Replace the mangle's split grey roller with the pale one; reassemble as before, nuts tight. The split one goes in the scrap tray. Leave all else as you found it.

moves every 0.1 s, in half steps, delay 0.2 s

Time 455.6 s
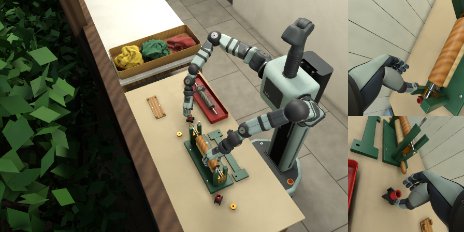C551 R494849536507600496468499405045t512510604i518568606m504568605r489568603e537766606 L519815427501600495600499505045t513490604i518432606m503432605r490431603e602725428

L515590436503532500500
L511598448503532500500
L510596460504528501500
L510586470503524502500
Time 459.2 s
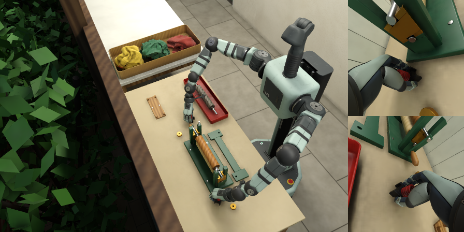C551 R493865535507600496468499405030t513516604i518559606m503559605r489557603e534773603 L525864401500600500590500457030t512484605i518442606m503441606r490442602e595768406

Ri500486496m500494498 Lt502476493i499514496m500506498
R501494498 L502494501r500503499
R503474492499496502500 L503474502500504500500
R506448482499490502500t500522493 L505450504503508500500t501477493
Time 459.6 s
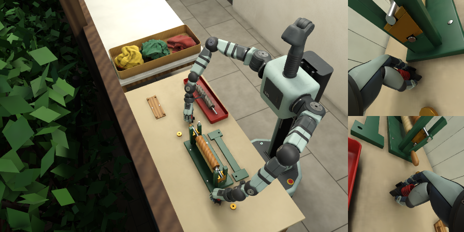C551 R494865535507600496468499405028t513518604i517558605m503558605r490557602e534773603 L526864401500600500590500457028t514482604i518442605m504442605r490442602e595768406

R508422469496480505500 L505420506504518501500
R512406454495472506500 L507400510507526500500
R513400445492468507500 L506392512508532499500
R514398441492466507500 L505390514508534499500
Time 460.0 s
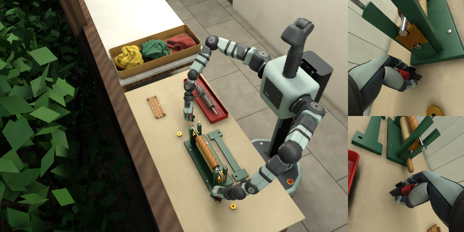C551 R494856532506600495475497403028t513518604i518558605m503558605r490558602e534769603 L526855402501600502587500452027t514482604i517442606m503442605r489442602e597762406

R513402442494464505500 L505390514508536499500
R511400441495464506500 L505390516510536500500
R511400441494466508500 L507392520510536500500
R512402439492466507500 L511396528510536500500t499477493
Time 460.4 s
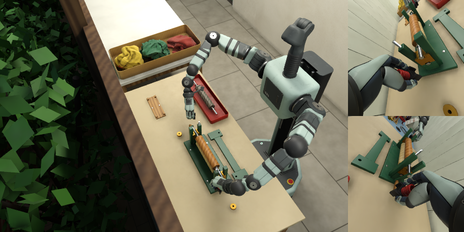C551 R496836520503600491499491400028t513518604i518558605m503558605r490558602e534759598 L527833404502600508574504432027t514482604i517442606m503442605r489442602e600752407

R513408435492466507500 L514410548510536497500
R514418431492466507500 L517432565510534497500
R514450426494468505500e484488431 L516470566508528499500
R512484429496474505500e479506430 L515506558507522500500
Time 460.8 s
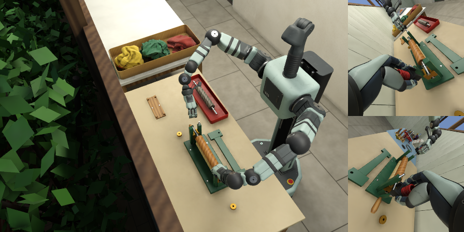C551 R498816506500599487525488404028t513518604i518558605m503558605r490558602e533750589 L528812410506599514554509416027t513482604i517442606m503442605r489442602e601748408

R509520454498486503500e481518451 L510532537
R503538482 L507540515
R502538501 L504532505500502500500
R504524505 L502520504
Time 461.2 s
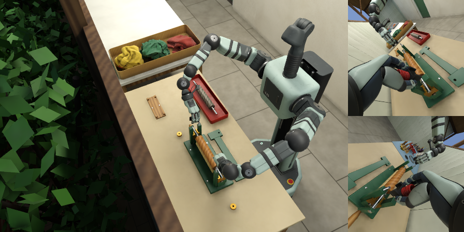C551 R500811492500599484542486410028t513518604i518558605m503558605r490558602e530749577 L531812422509598518540513409027t513482604i517442606m503442605r489442602e600747410

R504510505
hold
L504498501
R502496501500498500500
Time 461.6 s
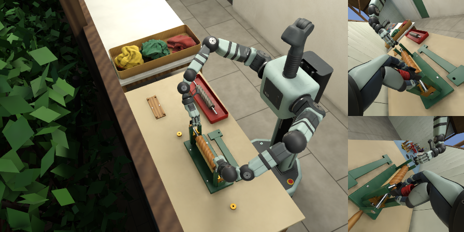C551 R500818492500599484542486411028t513518604i518558605m503558605r490558602e528752576 L531817422509598518539513409027t513482604i517442606m503442605r489442602e598749410

hold
hold
hold
hold
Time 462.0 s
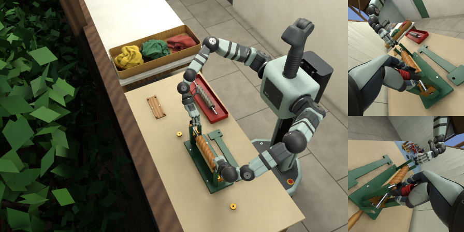C551 R500818492500599484543485411028t513518604i518558605m503558605r490558602e528752576 L531817422509598518539513409027t513482604i517442606m503442605r489442602e598749410

hold
L505496504
hold
Rt499522494m501494499r500497499
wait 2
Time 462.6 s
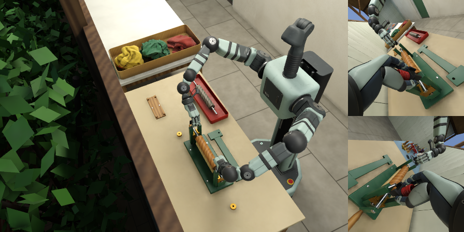C551 R500818492500599484543486411028t513518604i518558605m503558605r490558602e528752576 L531817422509598518539513409027t513482604i517442606m503442605r489442602e598749410

R503504502502500501500 L500500500499502502500
R502510501 L500504497499506504500
R502512501 L500506497499506504500
R502508501t501523493i499488497 L500506500
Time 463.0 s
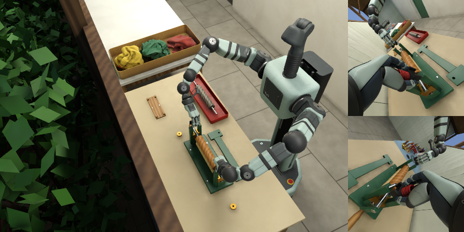C551 R500818492500599484543486411028t512517604i518558605m504558605r489558602e528752576 L531817422509598517539513409027t513482604i517442606m503442605r489442602e598749410

R506504499 L501504506
R508500496503502500500 L498502509
R511500498507502500500 L497500508493500500500
R512502501512500501500 L495500504488500499500
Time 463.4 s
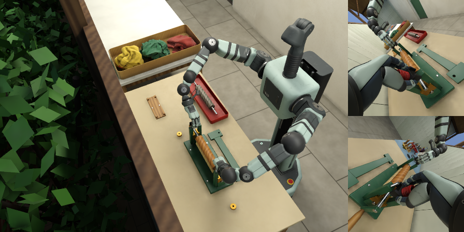C551 R500820492499599485543486411028t512518604i517558605m504558605r489558602e528753575 L530819422507598517536513408027t513482604i517442606m503442605r489442602e597750410

R504502501517500497500 L498500506482500504500
R498502499520500493500 L505502506480500510500
R497502498518500489500 L510500507482500514500
R497500498511500488500 L511502505488500513500
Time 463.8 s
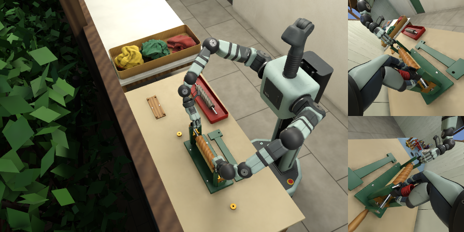C551 R501821492500600493542493410028t512518604i517558606m504558605r489558602e528751571 L529820422507599510536506407027t513482604i517442606m503442605r489442602e596747413

R498498499506500492500t502523494i500487496
hold
hold
hold
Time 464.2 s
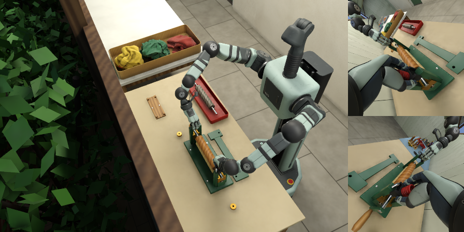C551 R500822491508600502542499409028t512518604i518558605m504558605r489558602e528751564 L530821423499600500536501407027t513482604i517442606m503442605r489442602e597740417

hold
hold
R503498502
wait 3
R503518502 L503518502499500502500
R502540504499502502500 L503540502499502504500
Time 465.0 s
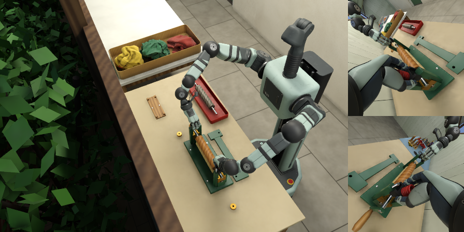C551 R500822491508600502542499409028t512518604i518558605m504558605r489558602e528750564 L530821423499600501536501407027t513482604i517442606m503442605r489442602e597740417

R502552504 L503554502499502504500
R502546501 L503550502499502504500
R503536502 L503536502
R503520502 L503520502
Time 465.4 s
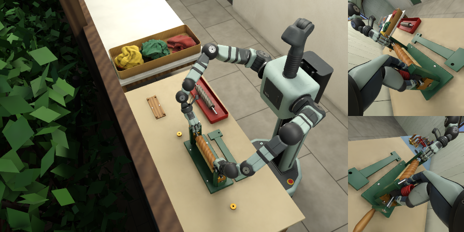C551 R500830491507600502541499409028t512518604i518558605m504558605r489558602e526754564 L530830423497600500535501406027t513482604i517442606m503442605r489442602e595743416

R503506502 L503506502499500502500
R503500502
hold
R503498502500502500500
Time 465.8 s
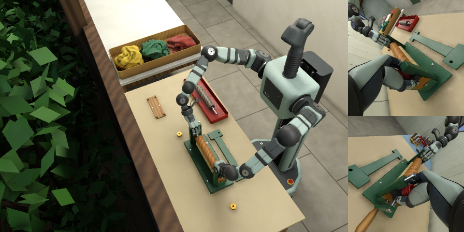C551 R500835491507600502541499409028t513518604i518558605m504558605r489558602e525757563 L530834423496600500534501406027t513482604i517442606m503442605r489442602e593746416

hold
hold
Rt502518495i500490497m500495498r500498500 L503498502t499482495i500511497m500504499
Rt501506499i500497499m500498499r500499500 L503496502t500494499i500504499m500501500r500501500
R503496502t500499500i500501500m500501500r500501500 Lt500501500i500499500m500499500r500499500
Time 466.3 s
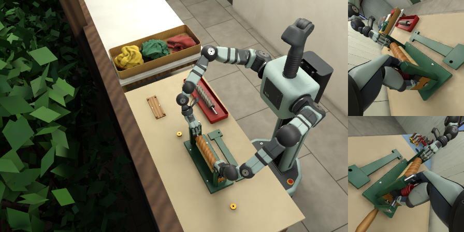C551 R500835491507600502541499409028t512518604i518558605m504558605r489558602e525757563 L530834423496600500534501406027t513482604i517442606m503442605r489442602e593746416

R503494502 L502494501
Ri500501500m500501500r500501500 L502494501i500499500m500499500r500499500
R502488501t500500499 L502488501
R502462501t500498500i500502500m500503500r500503500 L503462502t500502500i500498500m500498500r500498500e514488495
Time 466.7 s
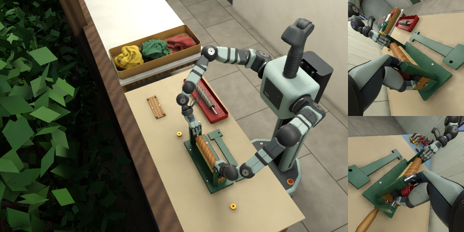C551 R500834491507600502541499409031t512516605i518560605m504560605r489559603e526757563 L530834423496600500534501406031t513484605i517440606m503440605r489441602e593746416

R503432502500502500500t500494500i500506500m500506500r500507500 L505436504500498500500t500505500i500494500m500495500r500494500
R519420504499514502500t500492500i500509500m500509500r500510500 L518426516500486500500t500508500i500491500m500491500r500491500
R535428503500530503500t500491500i500511500m500510500r500511500e516468546 L530436530500472500500t500509500i500489500m500489500r500489500
R542446504502538501500t500493500i500509500m500509500r500509500 L538456540500462500500t500508500i500491500m500490500r500490500
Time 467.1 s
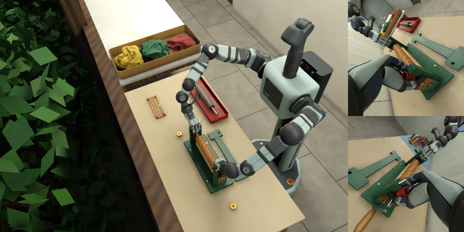C551 R500827491507600502540499408036t512514604i518562606m504563605r489562603e527753565 L530827423496600500535501406035t513486605i517438606m503438605r489439602e596742416

R542466504502540501500 L538478540501460498500r500493500
R542494501502540501500 L536502536501458498500
R541516498500540503500 L532518534501458498500
R541532498499540502500 L531530532501458498500
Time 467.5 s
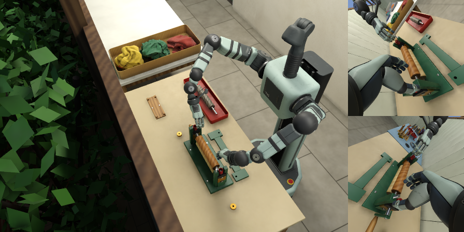C551 R508816492506600501517500401056t512505604i518574606m504574606r489574603e530747575 L537817430496600499556501417056t513495605i517427606m503426606r489426602e607729419

R544540498499540502500 L529536531503460500500
R544544500502540501500 L529540529503460500500
R543546499502540501500 L525544526501460498500
R538548498500540503500 L521546523500460500500
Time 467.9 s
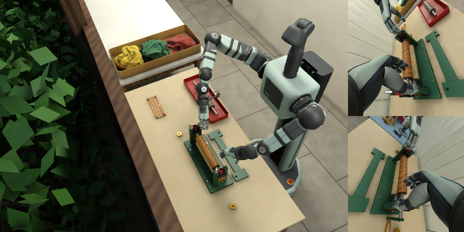C551 R516821491505600499488500401057t512504604i518574606m504574606r489575603e531748580 L543823436497600499578502437058t513496605i517426606m503426606r489425602e611725421

R536550499500540503500e485516469 L517548520500460500500
R530554500500540503500 L517550517501458498500
R528554499499540502500 L515550516501458498500
R527556500499540502500 L515552516500458500500
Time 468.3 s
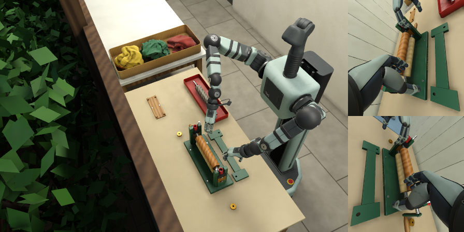C551 R524831491504600499459501409057t512504604i518574606m504574606r489575603e529749576 L547833441498600499593501463058t513496605i517426606m503426606r489425602e608726422

R526556499502542501500 L515552516500460500500
R526556499502542501500 L515552516500460500500
R526556499502540501500 L515552516503460500500
R523552499500538503500 L514548515501462498500
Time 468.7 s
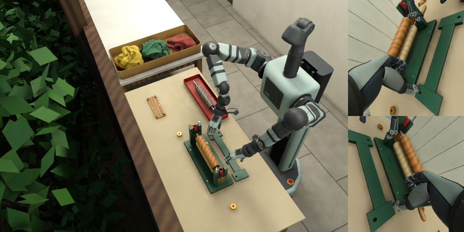C551 R530843491502600499435501424057t512504604i518574606m504574606r489575603e527753563 L550844444500600499600500492058t513496605i517426606m503426606r489425602e597731425

R520544500500534503500 L512542514500466500500
R518536499499528502500 L509534514500472500500
R516528499499522502500 L509526512502478501500
R510518500499516502500e508526466 L504518508500484500500
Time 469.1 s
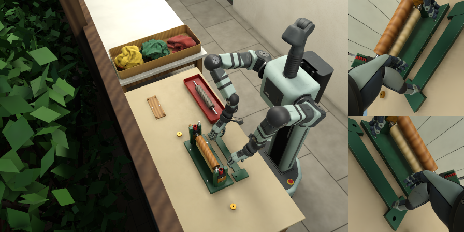C551 R534853490501600499419500442057t512504604i518574606m504574606r489575603e529757542 L553853447501600500599499516058t513496605i517426606m503426606r489425602e583738435

R507512500500510500500 L504512505500490500500
L502504504500494500500
L503500502
hold
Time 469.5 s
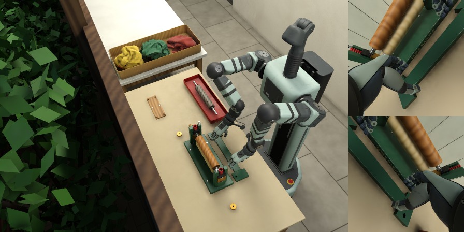C551 R536859490500600499411500454057t512504604i518574606m504574606r489575603e531762534 L554859449500600500595499531058t513496605i517426606m503425606r489425602e577742443

hold
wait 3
L500500500
hold
hold
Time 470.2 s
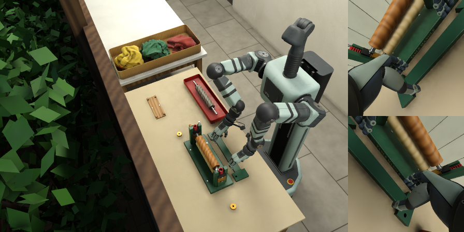C551 R536859490501600499411500455057t512504604i518574606m504574606r489575603e531762533 L554859449500600500595499532058t513496605i517426606m503425606r489425602e577742443

hold
R502512501500502500500 L496510499500502500500
R503526500 L491524498500504500500
R503532500 L494530498
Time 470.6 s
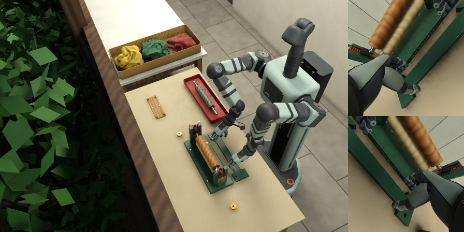C551 R536859490501600499411500455057t512504604i518574606m504574606r489575603e531762533 L554859449500600500595499532058t513496605i517426606m503426606r489425602e577743443

R501526498499500502500t500503500i500499500m500498500r500499499 L497526500500502500500t500498500m500502500r500502500
R502518501t500506500i500496500m500495500r500496499 L500518503t500495500i500503500m500505500r500505500
R503512502r500496500 L503512502r500505500
Rt500505500i500496500m500495500r500495500 L502504501t500495500m500505500r500505500
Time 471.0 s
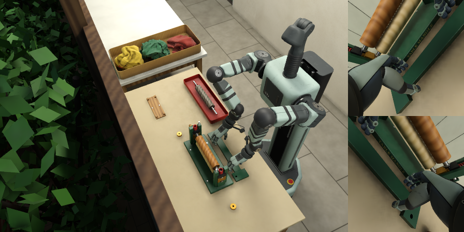C551 R536865490500600499410500456056t512505604i518574606m504573606r489574602e530767532 L552865448501600501595499530057t513495605i517426606m503426606r489426602e575748441

Rt500505500i500496500m500495500r500495500 Lt500496500i500503500m500505500r500505500
Ri500495500m500495500r500495500 Lt500496500i500503500m500505500r500505500
Rt500504500i500495500m500494500r500495500 Lt500496500i500503500m500506500r500505500
Rt500504500i500498500m500499500r500495500 Lt500496500i500504500m500506500r500505500
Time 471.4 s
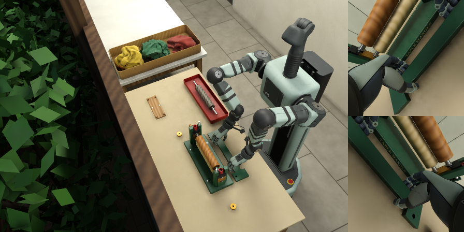C551 R536867490500600498410499456045t512511604i518569606m504568606r489569602e530768531 L552866448501600500595499530047t513490605i517429606m503432606r489432602e574750441

Rt500504500i500501500r500495500 Lt500496500i500504500m500506500r500505500
Rt500499500i500499500m500499500r500495500 Lt499500500i500505500m500501500r500505500
Rt501510498i499493499m500495499r500498500 Lt500501500i500506500r500505500
Rt502521495i499486498m500492498r501497499 Li500506500r500499500
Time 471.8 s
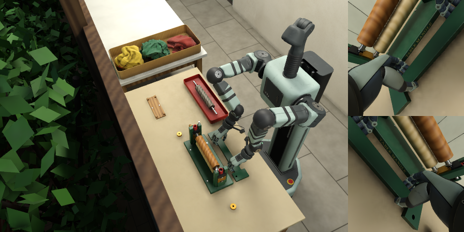C551 R536867490500600498410499456039t512515605i518566606m504565606r489563602e530768531 L552866448501600501595499530039t513487605i517434606m503437606r489438602e574750441

Rt503528491i499484496m500491497r501495499 Li500502499m500502499r500501500
Rt502527492 Lt500487498i500506498m500505498r500502499
Rt502528491i500484496m500490497 Lt501476495i500511497m500507498r500503499
R500494500 L502496501t502469491i500516496m500509497r501504499
R500474500m500491498 L500476500t502471492
R497448498 L496448499t502471492i500517496m501510498
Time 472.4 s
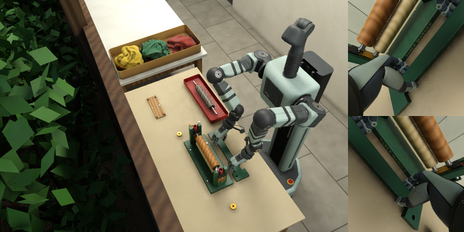C551 R536867490500600499410499455034t513516604i517563605m504563605r490562602e530768531 L552866448501600501595499530035t513487604i517438605m503439605r489440602e574750441

R491418496 L490418497r500504499
R486398495 L485398497
R484388495e505424551 L484388495i499516496m500509497
R482388494e509430556 L482388494500498500500
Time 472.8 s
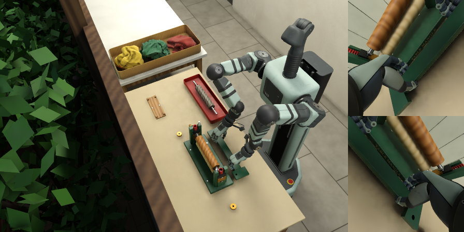C551 R535858489500600499410500456034t513516604i518563605m504563605r490562602e531760533 L551857447501600501595499530034t513486605i518439605m504440605r490440602e579740441

R479388492500498500500 L479388492
R479390492 L479390492
R479390492 L479390492
R474394491 L474394488
